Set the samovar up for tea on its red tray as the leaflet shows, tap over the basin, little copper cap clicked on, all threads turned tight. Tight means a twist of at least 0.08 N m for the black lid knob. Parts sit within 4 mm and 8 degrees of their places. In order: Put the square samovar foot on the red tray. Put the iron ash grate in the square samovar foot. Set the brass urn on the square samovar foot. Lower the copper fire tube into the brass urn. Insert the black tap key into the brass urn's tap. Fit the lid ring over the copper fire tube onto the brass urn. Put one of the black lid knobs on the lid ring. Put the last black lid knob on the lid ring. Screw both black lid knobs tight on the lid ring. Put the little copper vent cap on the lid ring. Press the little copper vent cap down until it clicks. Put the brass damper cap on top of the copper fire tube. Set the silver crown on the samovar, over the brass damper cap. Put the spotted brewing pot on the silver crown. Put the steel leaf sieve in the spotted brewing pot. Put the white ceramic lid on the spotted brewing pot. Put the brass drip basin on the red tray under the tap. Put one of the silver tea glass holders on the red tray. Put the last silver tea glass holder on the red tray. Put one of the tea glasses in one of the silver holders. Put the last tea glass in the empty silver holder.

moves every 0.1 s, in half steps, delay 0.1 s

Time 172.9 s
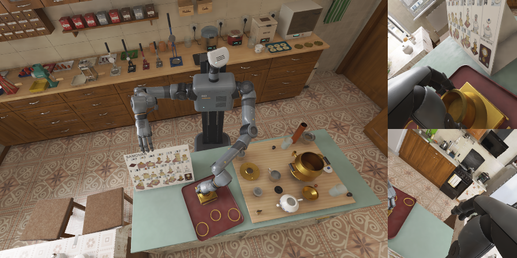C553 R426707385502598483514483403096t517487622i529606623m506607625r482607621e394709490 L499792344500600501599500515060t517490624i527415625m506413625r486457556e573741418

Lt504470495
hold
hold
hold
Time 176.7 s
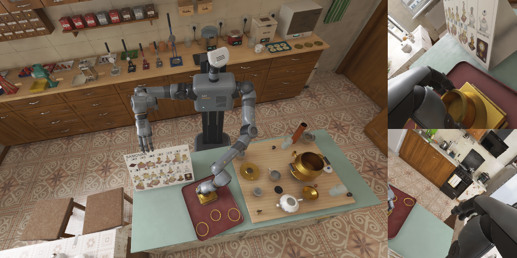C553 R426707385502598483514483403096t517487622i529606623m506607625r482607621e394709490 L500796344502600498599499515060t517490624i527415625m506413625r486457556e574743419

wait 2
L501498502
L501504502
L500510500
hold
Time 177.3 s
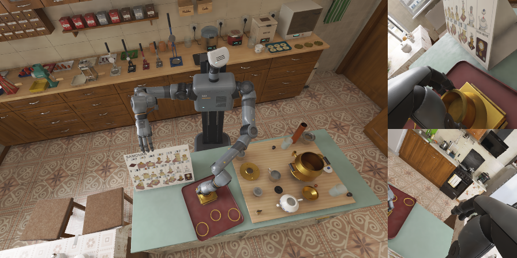C553 R426707385502598483514483403096t517487622i529606623m506607625r482607621e394709490 L500797344501600498599499515060t517490624i527415625m506413625r486457556e573743419

hold
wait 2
L500500503t502477497i499511499m500512498
L500498503t501492500i500504500m500504500
Lt500501500i500499500m500499500
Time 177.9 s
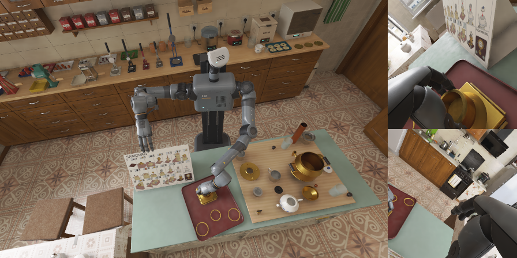C553 R426707385502598483514483403096t517487622i529606623m506607625r482607621e394709490 L500798344501600498599499515060t517491624i527415625m506413625r486457556e573743419

L501494502t500501500i500499500m500499500
L501480502t500501500i500498500m500498500
L502466499t500501500i500498500m500498500
L502462499t500506500i501494500m500495500r500501502
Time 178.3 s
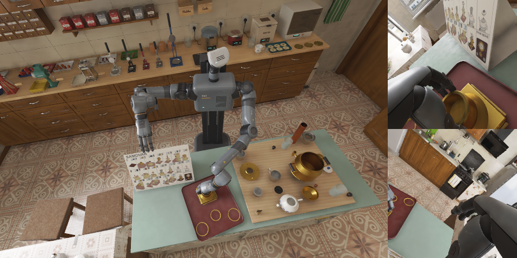C553 R426707385502598483514483403096t517487622i529606623m506607625r482607621e394709490 L500795344501600498599499515065t516493624i527412625m506411625r486457556e574743419

L500468500t500509500i501493500m500493500r500501505
L500482500t500507500i500495500m500496500r500501505
Lr500501505
Lr500501505
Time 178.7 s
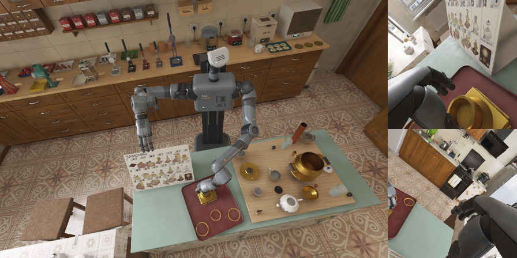C553 R426707385502598483514483403096t517487622i529606623m506607625r482607621e394709490 L500789344502600498599499515079t516501624i528406625m506405625r487458561e575741418

Lt501499500r500501505
hold
hold
hold
hold
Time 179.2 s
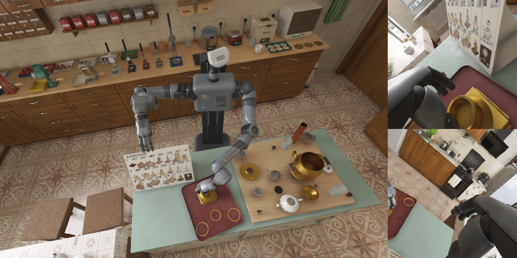C553 R426707385502598483514483403096t517487622i529606623m506607625r482607621e394709490 L500789344501600498599499515078t517501624i528406625m506405625r487459566e575741418

hold
L513478500500490500500t500496500i500505500m500505500
L533460499500478500500t500490500i499510500m500511500
L574472500500456500500t500490500i499511500m500512500
L608494501501432502500t500490500i499511500m500512500
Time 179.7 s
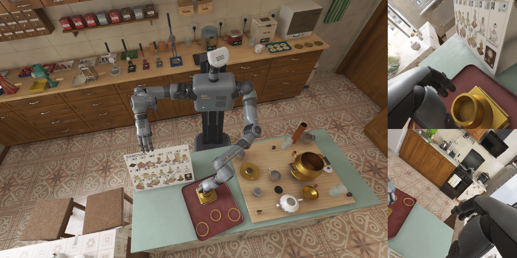C553 R426707385502598483514483403096t517487622i529606623m506607625r482607621e394709490 L504784344502600498596499527065t517494624i527413625m506412625r487459566e579742418

L625508500501422502500t500491500i499511500m500512500
L628510500501420502500t500491500i499512500m500512500
L626510501500418500500t500491500i499512500m500512500
L624510501500418500500t500491500i499506500m500506500
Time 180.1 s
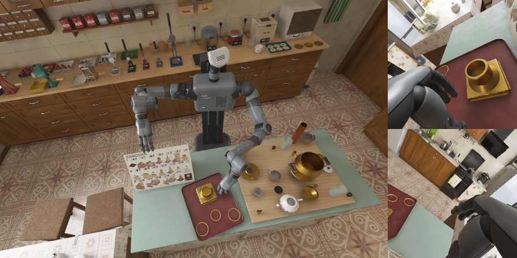C553 R426707385502598483514483403096t517487622i529606623m506607625r482607621e394709490 L532786344501600500566499576040t517484624i526427625m506427625r487459566e601752429

L625510500500418500500
L628510500500418500500t500494499i500506499m500505499
L626512501500420500500t500499500i500503500m500502500e529514536
L626512501502420499500t500497499i500502499m500502499e521510527
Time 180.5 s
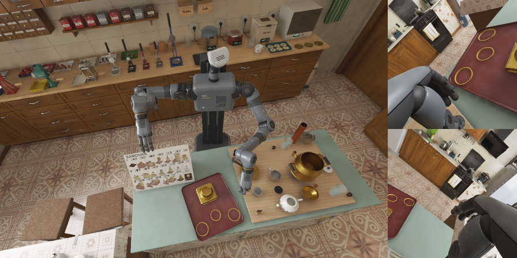C553 R426707385502598483514483403096t517487622i529606623m506607625r482607621e394709490 L559787344501600500510500599025t517475624i525434625m506434625r487459566e611758440

L626510501502418499500t500488497i500505498m500505498r500500498e511510520
L625512500500418500500t500498500i500499500m500499500r500500501e503508513
L625512500500418500500e498504504
L626514501502418499500m500497501e495502497
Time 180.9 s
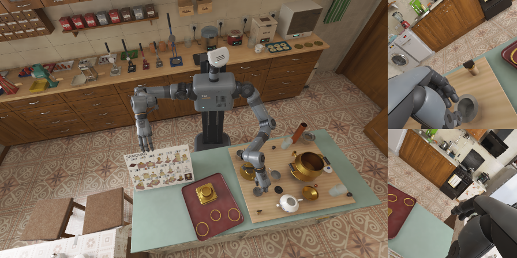C553 R426707385502598483514482403096t517487622i529606623m506607625r482607621e394709490 L586789344500600500452500587017t517469623i525436624m506436624r487459566e614760445

L624512501502420499500e490498487
L615510500502424499500e488492482
L592510500500438500500
L565508502500456500500
